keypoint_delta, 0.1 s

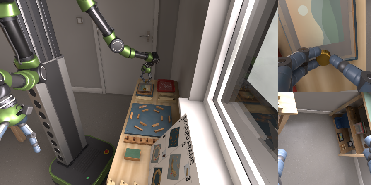R -370 405 299, 28 68 -68, -24 -63 -74, 126, tips 0 -75 146, 12 74 147, -12 74 147. L 63 665 1252, 1 100 -2, -91 1 41, 14, tips 0 17 144, 12 -14 145, -12 -16 146. Base. Camera 722, 0 53 85, 100 0 0

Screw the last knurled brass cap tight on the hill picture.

R500500500501500500501500500i500500500m500500500 L503500501518499506476500500t500482492i500512495m500515494 B500500500
